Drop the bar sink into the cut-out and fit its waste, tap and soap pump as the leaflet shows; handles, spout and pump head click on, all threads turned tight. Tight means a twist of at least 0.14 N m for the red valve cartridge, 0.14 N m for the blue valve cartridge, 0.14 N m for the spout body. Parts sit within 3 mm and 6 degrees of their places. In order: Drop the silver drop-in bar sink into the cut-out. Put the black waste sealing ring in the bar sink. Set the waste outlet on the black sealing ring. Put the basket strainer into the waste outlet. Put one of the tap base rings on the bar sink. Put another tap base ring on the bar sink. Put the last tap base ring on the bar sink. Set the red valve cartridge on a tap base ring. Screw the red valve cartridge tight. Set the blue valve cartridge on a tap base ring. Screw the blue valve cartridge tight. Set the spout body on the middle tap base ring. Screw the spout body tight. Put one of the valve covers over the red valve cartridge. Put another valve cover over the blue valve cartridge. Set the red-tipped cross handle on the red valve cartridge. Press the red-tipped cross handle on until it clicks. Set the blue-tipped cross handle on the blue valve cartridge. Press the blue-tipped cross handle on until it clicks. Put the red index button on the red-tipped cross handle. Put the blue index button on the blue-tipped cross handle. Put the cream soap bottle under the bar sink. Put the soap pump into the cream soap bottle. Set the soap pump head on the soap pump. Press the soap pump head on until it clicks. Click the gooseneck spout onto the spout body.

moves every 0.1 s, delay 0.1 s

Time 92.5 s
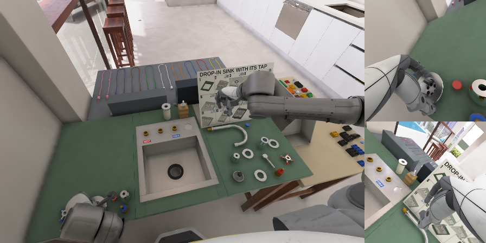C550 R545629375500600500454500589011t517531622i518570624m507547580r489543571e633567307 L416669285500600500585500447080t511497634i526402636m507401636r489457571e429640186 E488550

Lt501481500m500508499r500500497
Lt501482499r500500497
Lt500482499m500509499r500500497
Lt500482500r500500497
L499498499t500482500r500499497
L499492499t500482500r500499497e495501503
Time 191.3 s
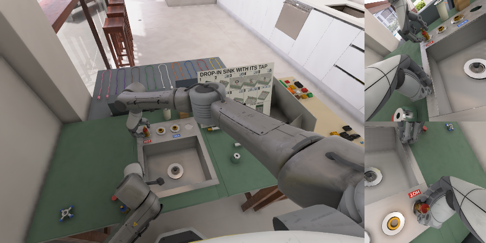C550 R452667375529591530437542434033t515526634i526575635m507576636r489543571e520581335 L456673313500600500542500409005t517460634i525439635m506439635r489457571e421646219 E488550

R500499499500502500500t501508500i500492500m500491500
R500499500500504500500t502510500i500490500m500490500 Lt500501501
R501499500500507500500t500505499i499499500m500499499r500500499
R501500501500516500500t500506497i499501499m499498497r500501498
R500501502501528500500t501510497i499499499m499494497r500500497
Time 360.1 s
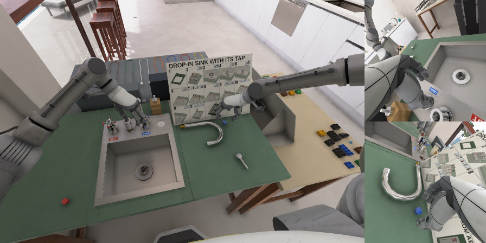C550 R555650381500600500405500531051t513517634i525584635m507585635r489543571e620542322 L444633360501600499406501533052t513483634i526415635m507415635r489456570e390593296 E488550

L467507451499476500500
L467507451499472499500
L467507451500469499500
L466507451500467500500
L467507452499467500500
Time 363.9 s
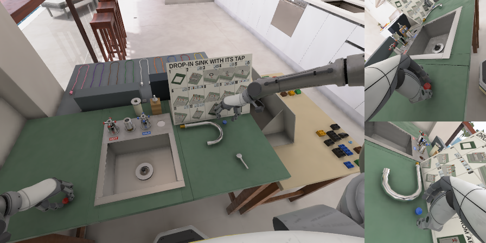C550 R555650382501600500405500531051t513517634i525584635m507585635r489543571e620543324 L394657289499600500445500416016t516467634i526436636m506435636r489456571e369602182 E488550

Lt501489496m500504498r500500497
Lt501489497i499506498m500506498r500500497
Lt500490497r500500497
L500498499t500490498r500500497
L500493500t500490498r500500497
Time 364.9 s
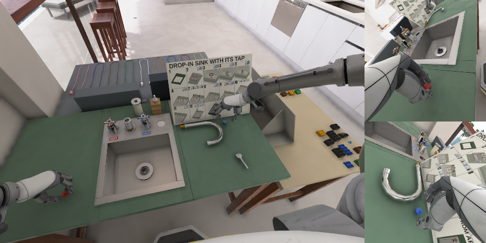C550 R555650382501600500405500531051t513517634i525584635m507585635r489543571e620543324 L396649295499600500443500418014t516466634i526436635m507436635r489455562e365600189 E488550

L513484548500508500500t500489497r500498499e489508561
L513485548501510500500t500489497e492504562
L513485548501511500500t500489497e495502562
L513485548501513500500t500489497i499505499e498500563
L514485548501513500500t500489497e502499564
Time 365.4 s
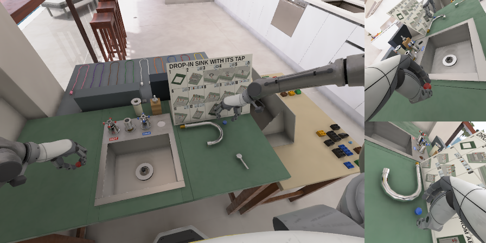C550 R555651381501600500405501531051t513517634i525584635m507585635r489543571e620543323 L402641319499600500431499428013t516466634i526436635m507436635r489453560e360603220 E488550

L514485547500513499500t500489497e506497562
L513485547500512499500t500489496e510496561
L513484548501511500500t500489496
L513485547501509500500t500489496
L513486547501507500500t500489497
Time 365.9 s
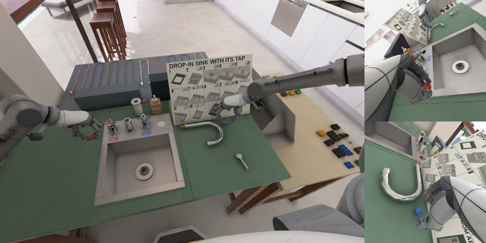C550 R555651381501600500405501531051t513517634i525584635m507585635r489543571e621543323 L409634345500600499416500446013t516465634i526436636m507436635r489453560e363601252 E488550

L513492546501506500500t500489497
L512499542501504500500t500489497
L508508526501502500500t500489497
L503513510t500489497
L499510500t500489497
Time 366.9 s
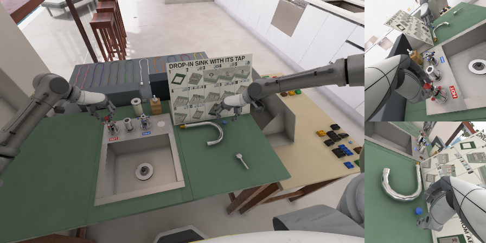C550 R555650381501600500405500531051t513517634i525584635m507585635r489543571e621543323 L415635368500600500411500455013t516465634i526436636m507436635r489453560e374599275 E488550

L501507500t500489497
L501510499t500489497
L500509499t500489497
L499505499t500489497
Lt500490497
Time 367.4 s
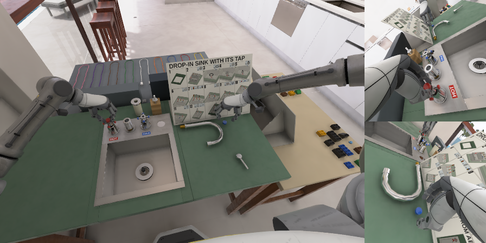C550 R555650381500600500405500531051t513517634i525584635m507585635r489543571e621543323 L416639369500600500411500454013t516465634i526436636m507436635r489453560e375600275 E488550

Lt500490497
L500499498t500490497
Lt500492498i499504499m500505498
Lt500497499i500501499m500502499
Lt500501500i500499500m500499500
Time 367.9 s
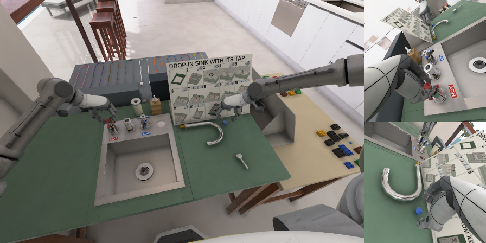C550 R555650381500600500405500531051t513517634i525584635m507585635r489543571e621543323 L416639368500600500411500454014t516465634i526436636m507436635r489453560e375600275 E488550

hold
Lt500501500i500499500m500499500
Li500499500m500499500
Lt500503500i500497500m500497500
Lt499505500i500493500m500493500r500501503
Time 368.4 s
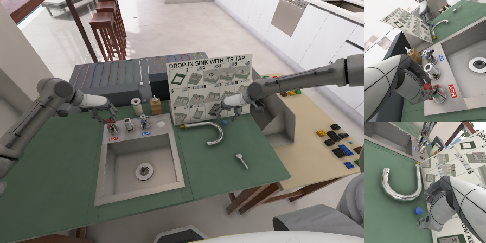C550 R555650381500600500405500531051t513517634i525584635m507585635r489543571e621543323 L416639368500600500411500454017t516468634i526435636m507434635r489453560e375600275 E488550

Li500493500m500494500r500503506
Lr500503507
Lt500500501r500502507
Lt500499500i500499500r500501505
Lt500499500
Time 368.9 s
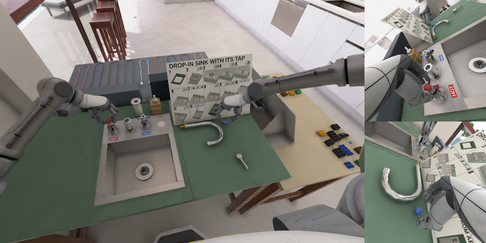C550 R555650381500600500405500531051t513517634i525584635m507585635r489543571e621543323 L416639368500600500411500454029t515472634i526428635m507427635r489456568e375600275 E488550

Lr500500502
hold
hold
L500493499
L499486499
L492476499500496500500
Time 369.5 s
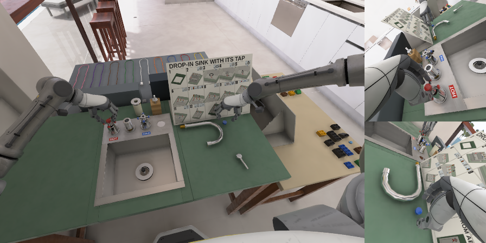C550 R555650381500600500405500531051t513517634i525584635m507585635r489543571e621543323 L416637369500600500411500454028t515471634i526427635m507427635r489457571e375600275 E488550

L485469500500491500500
L474468501500484500500
L465473501500478500500
L461482501500477500500
L463489501500481500500
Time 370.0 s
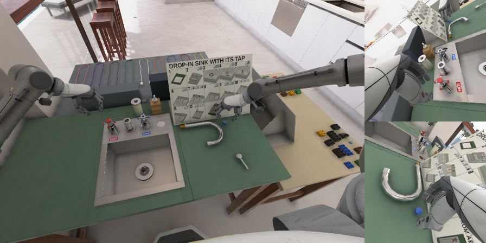C550 R555650381500600500405500531051t513517634i525584635m507585635r489543571e621543323 L403623369500600500426500433028t515471634i526427635m507427635r489457571e369595272 E488550

L474499501500488500500
L487506500
L496506499500499501500
L499502499
hold
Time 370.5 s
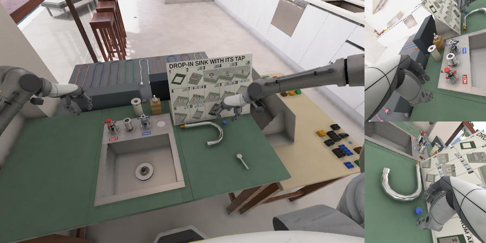C550 R555650381501600500405500531051t513517634i525584635m507585635r489543571e621543323 L394624370500600500437500422028t515471634i526427635m507427635r489457571e366594268 E488550

hold
hold
R499506499500499500500t500503500i500499500m500498500
R499512499t501506500i501495500m500495500
R500516499t502509500i501492500m500492500e494513506
R500514498t502511500i500489500m500490500e495511505
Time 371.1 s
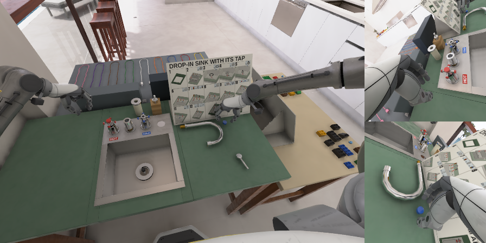C550 R555654381500600500405500530045t514521634i526582635m507581635r489543571e620545323 L394624370500600500437499423028t515471634i526427635m507427635r489457571e366594268 E488550

R500508498t502510500i500489500m500489500e497509503
Rt501509500i500489500m500489500e498504503
Rt501509500i500489500m500489500
Rt501508500i500495500m500495500
Rt500499500i500496500
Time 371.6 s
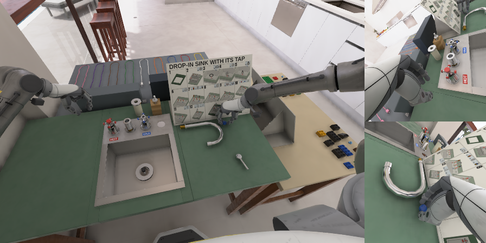C550 R555658381500600500405500531015t516534634i526565636m507566636r489543571e619548324 L394625370500600500437499423028t515471634i526427635m507427635r489457571e366594268 E488550

R500500499t500502499i499499499m500499499
Rt500507498i499497499m500496498r500500497
Rt501512496i499496498m500495497
Rt501511497m500495498r500500497
Rt501511496i499494498m500494498r500500497
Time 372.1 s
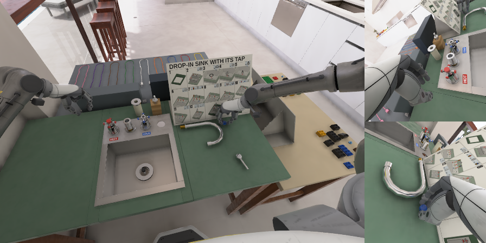C550 R555658381500600500405500531014t516535634i526564635m507565635r489543568e619548324 L394625370500600500437499423028t515471634i526427635m507427635r489457571e366594268 E488550

R500498499t500510497r500500497
R499492499t500510497r500500497
R496485499t500511497r500501497
R483478498500498500500t500511497i499495499r500501497
R468475497500496500500t500511497r500501497e484483512
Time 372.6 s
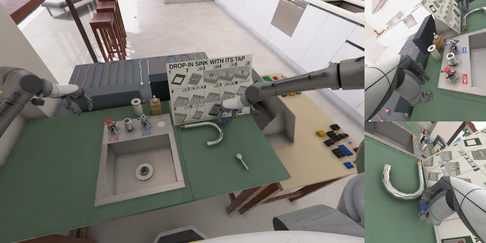C550 R553654381500600500405500530013t516535634i526564635m507565635r489544564e619546324 L394625370500600500437499423028t515471634i526427635m507427635r489457571e366594268 E488550

R454478497500494500500t500511497e475486519
R448483497500492500500t500511497r500501498e471492521
R446486497500490500500t500511497e468498522
R446487496500488500500t500511497r500502499e469504520
R446486496500486501500t500511497e469509519
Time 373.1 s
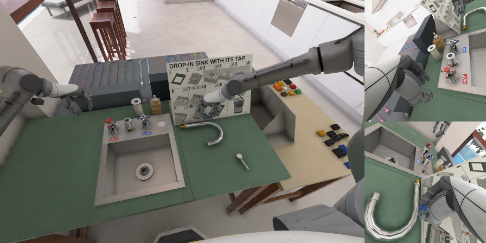C550 R529644380501600500401501516013t516535634i526564635m507565635r489545561e608538332 L394624370500600500437499423028t515471634i526427635m507427635r489457571e366594268 E488550

R447487495500484501500t500511497e466511519
R447487495500483500500t500511497e464513518
R446487497501483500500t500511497e462515517
R447487497501483501500t500511497e460516516
R447487496500483501500t500510497e456516515
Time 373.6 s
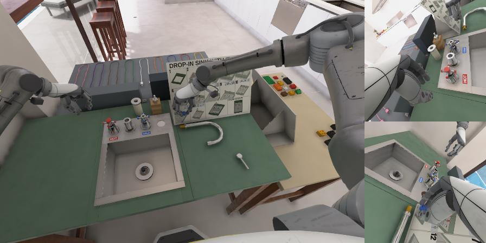C550 R500637379500600501401500486013t516535634i526563635m507565635r489547560e590542342 L394624370500600500437499423028t515471634i526427635m507427635r489457571e366594268 E488550

R447487496500485500500t500511497m499493497e452513513
R447487496500487500500t500511497e450511510
R448487497501489500500t500511497e450510507
R448488497501491500500t500511497e449509505
R449493496501493501500t500511497m500494498e446512501
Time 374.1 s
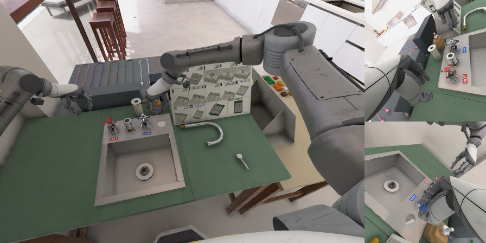C550 R471631377500600501408501462013t516535634i526563635m506565635r489547560e566548347 L394624370500600500437500423028t515471634i526427635m507427635r489457571e366594268 E488550

R453500496500494501500t500510497e448515499 Le503502502
R470507498t500510497
R489516498501499500500t500510497
R500509500t499508498i499497499
Rt499507498m500495498
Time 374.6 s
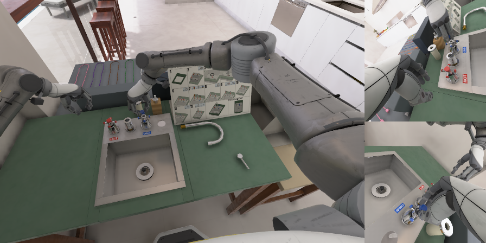C550 R455634376500600501411501455013t516535634i526563635m506565635r489547560e547553347 L394624370500600500437500423028t515471634i526427635m507427635r489457571e367594268 E488550

R502499499t499507498
Rt499507498i500497499
Rt499507498
R501503498t499507498
R501507498t499507498
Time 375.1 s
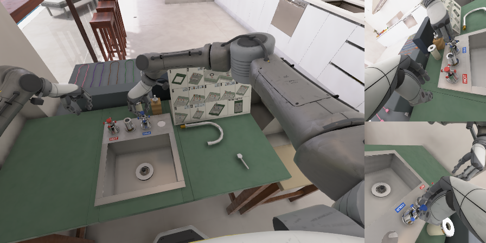C550 R454635376500600501411501455013t516535634i526563635m506565635r489547560e546554347 L394624370500600500437500423028t515471634i526427635m507427635r489457571e367594268 E488550

R502509498t499507498i499498499
R502507499t499507498
R501504499t499507498
Rt499508498
Rt499508498
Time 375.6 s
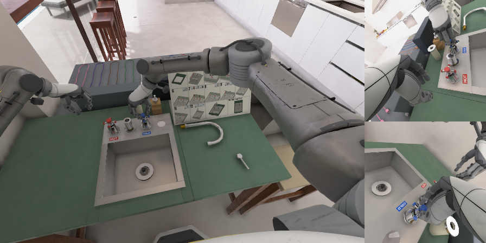C550 R454639376500600501411500455014t516534634i526564635m506565635r489547560e545557347 L394624370500600500437500423028t515471634i526427635m507427635r489457571e367594268 E488550

Rt499508498
Rt499509498
Rt499509497i500497499
R502499498t499509497
Rt499509497
Rt499509498m500495498
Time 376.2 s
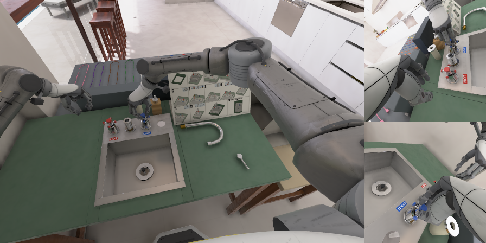C550 R454639376500600501411501455013t516535634i526563635m506565635r489547560e545557347 L394624370500600500437500423028t515471634i526427635m507427635r489457571e367594268 E488550

Rt499510498
Rt499510497i499497499
Rt499510497
Rt499505499i499498500m500497499
Rt500499500i501500500m500499500
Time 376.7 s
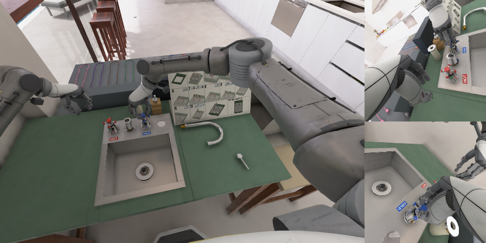C550 R455639376500600501411501455013t516535634i526563635m507565635r489547560e546557347 L394624370500600500437500423028t515471634i526427635m507427635r489457571e367594268 E488550

Ri500501500m500501500
Rt500499500
Ri500502500m500502500
Rt500499500
Rt499495500i500505500m500505500
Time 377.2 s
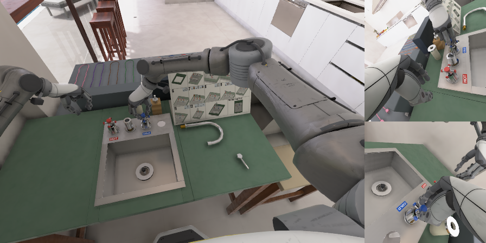C550 R455639376500600501411501455017t516532634i526565635m507566636r489547560e546557347 L394624370500600500437500423028t515471634i526427635m507427635r489457571e367594268 E488550

Ri500507500m500506500r500498505
Rr500497507
Rt500499500r500497507
Rt500501500i499501500r500499506
hold
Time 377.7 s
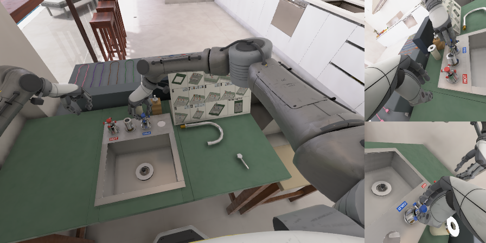C550 R455639376500600501411501455028t515528634i526572635m507573636r489544567e546557347 L394624370500600500437500423028t515471634i526427635m507427635r489457571e367594268 E488550

Rr500500503
hold
hold
R501490499 L505493501t499504500i500496500m500496500
R504481499 L510487504501501500500t499507500i500493500m500493500
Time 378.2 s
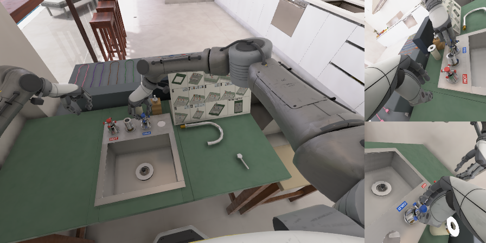C550 R455638376500600501411501455028t515529634i525572635m507573636r489543571e546557347 L394624370500600500437500423028t515471634i526427635m507427635r489457571e367594268 E488550

R518473498500503500500e518479503 L524487512501504500500t498510500i500490500m500490500
R534470498500506500500 L537492520500506500500t498511500i500489500m500489500
R547474499500508501500 L545497524500509500500t498511500i500489500m500489500
R554481498499511501500e552477497 L547501525500512500500t498511500i500489500m500489500
R556486497499514500500e551475493 L546503525500514500500t498511500i500489500m500489500
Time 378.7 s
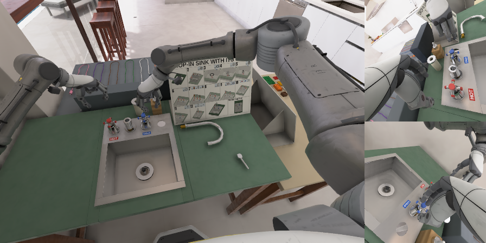C550 R469626376500600502407500464028t515529634i525572635m507573636r489543571e561545348 L410620379500600500428500430058t513486634i526412636m507412635r489457571e373593279 E488550

R555486498500517499500e549473489 L545504525501515500500t498511500i500489500m500489500
R555487498500520499500e547471485 L545504525501514500500
R555487498499522500500e544468481 L545505524501512500500
R555487497499524500500 L543509523501510500500
R555487497500524500500 L538515520501507500500
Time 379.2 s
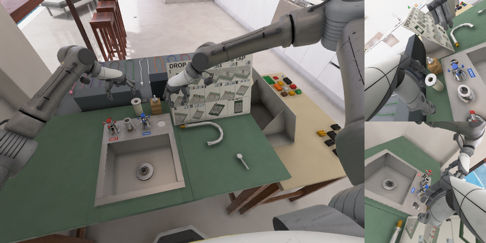C550 R498619375500600501400500499028t515529634i525572635m507573636r489543571e588528340 L434624393500600500413500450083t511499634i526400636m507400635r489457571e390589298 E488550

R554487497500523500500 L523517512501504500500
R553487497499521499500e539484472 L509516504
R552487496499518499500e542496471 L501509500
R553489496500515499500e540500470
R552491497500511500500e533498471
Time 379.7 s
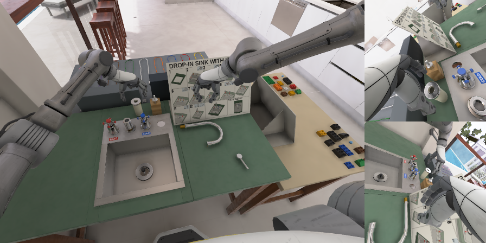C550 R527612374500600501407500536028t515529634i525572635m507573636r489543571e609515324 L442631398500600500411500455083t510499634i526399636m507399635r489457571e401589304 E488550

R550496497500509500500e527500474
R535503498500506499500e517503484
R518510499500503499500e508509496
R505508499e502508502
Re499504503
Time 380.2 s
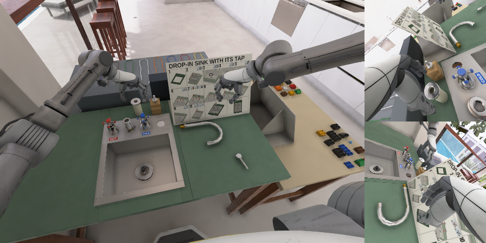C550 R546614374500600501412500547028t515529634i525572635m507573636r489543571e623516312 L442631399500600500411500455083t510499634i526399636m507399635r489457571e400589305 E488550

R499499498 L499499498
hold
hold
hold
R498500499
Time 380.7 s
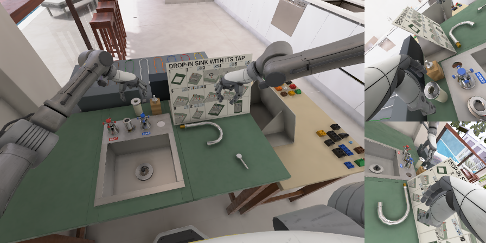C550 R546614374500600501412500547028t515529634i525572635m507573636r489543571e624517312 L442631398500600500411500455083t510499634i526399636m507399635r489457571e400589304 E488550

R497500499 L499499498
hold
R498498498
L499499498
hold
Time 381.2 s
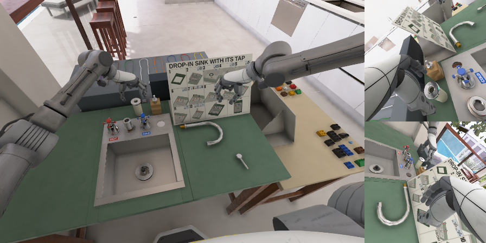C550 R546614374500600501412500547028t515529634i525572635m507573636r489543571e624517312 L442631398500600500411500455083t510499634i526399636m507399635r489457571e400589304 E488550

L499503499t500499500i500503500m500503500
L499509499t501495500i500506500m500507500
L499514499499500500500t501492500i500509500m500510500
L499515499t502490500i500511500m500511500
L500511499t502490500i500511500m500511500
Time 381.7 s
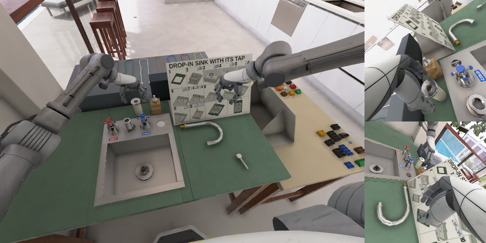C550 R546614374500600501412500547028t515529634i525572635m507573636r489543571e624517312 L441635398500600499411500455070t511493634i526407636m507407636r489457571e401590304 E488550

L500505498t502491500i500511500m500511500
Lt502491500i500511500m500511500
Lt502491500i500505500m500505500
Lt501491500i500505500m500505500
Lt500497499i500502499m500503499r500500499
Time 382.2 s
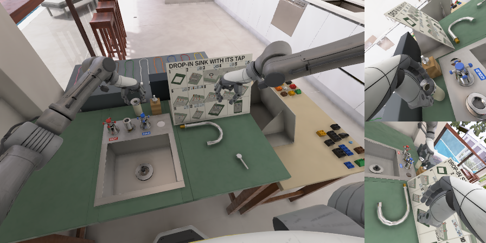C550 R546614374500600501412500547028t515529634i525572635m507573636r489543571e624517312 L442638398500600499411500455044t513481634i526421636m507421636r489457571e402591304 E488550

Lt500492498i499506498m500507497r500500497
Lt500486497i499509498m500509497
Lt501485498i499507499r500500497
Lt501483497i499508499m499509498r500500497
Lt501482497i499508499r500500497
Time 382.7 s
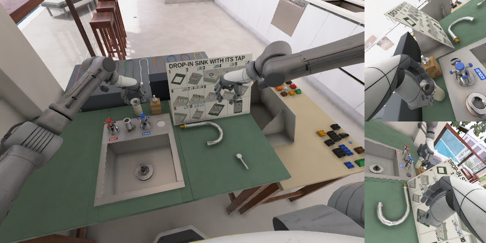C550 R546614374500600501412500547028t515529634i525572635m507573636r489543571e624517312 L442638398500600499411500455042t513481634i526423635m507423635r489457568e402591304 E488550

Lt501483497r500500497
Lt501483497r500499497
L499495499t501483497i499509498r500499497
L499489499501501500500t501483497r500499497
L500477498501504500500t501483497r500499497
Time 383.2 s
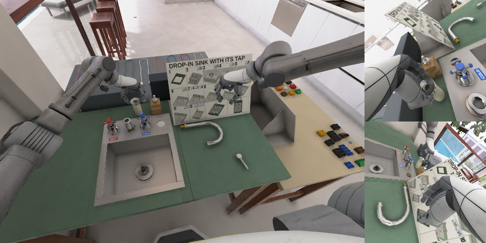C550 R546614374500600501412500547028t515529634i525572635m507573636r489543571e624517312 L442637399500600500411500455042t513481634i526423635m506423635r489456563e402591304 E488550

L502463496500509500500t501483497
L510456492500517500500t500482497r500499499
L521458486500525500500t500482497r500498499
L532470479500532500500t500482497
L541485474499539500500t500482497
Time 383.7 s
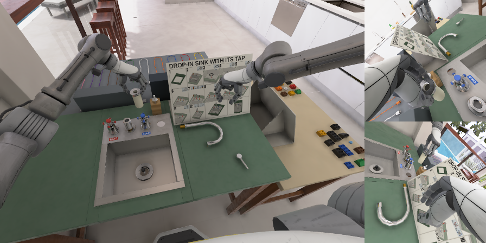C550 R546614374501600501412500547028t515529634i525572635m507573636r489543571e624517312 L448619395500600501402500483042t513481634i526423635m506423635r489454560e402582309 E488550

L544501472499540500500t500482497
L544511472499537500500t500482497
L538522475499532500500t500482497
L529532480499524499500t500482497
L517534487499515499500t500482497m501508498
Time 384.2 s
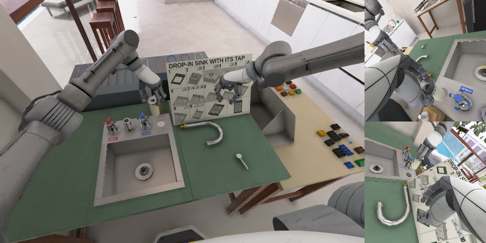C550 R546614374500600501412500547028t515529634i525572635m507573636r489543571e623517312 L469624382500600501411499546041t513481634i526423635m506423635r489453560e417579315 E488550

L507528493500507500500t500483497
L501516497t500483497
L499506498t500483497
L499500498500500500500t500482497
Lt500482497
